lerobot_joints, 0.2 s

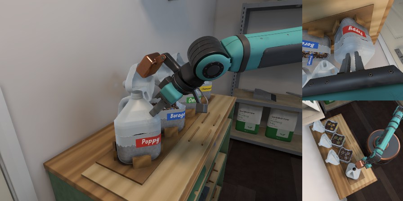R joints -51 -8 105 -27 50 44, 519 450 201, 62 21 -76, -33 94 0, 14. Camera 124 787 436, 73 -59 -36, -64 -77 -2
{"j1.pos": -51.4, "j2.pos": -8.0, "j3.pos": 105.1, "j4.pos": -27.3, "j5.pos": 49.9, "j6.pos": 43.8, "grip.pos": 12}

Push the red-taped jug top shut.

{"j1.pos": -51.5, "j2.pos": -8.1, "j3.pos": 105.9, "j4.pos": -27.5, "j5.pos": 49.4, "j6.pos": 44.2, "grip.pos": 12}
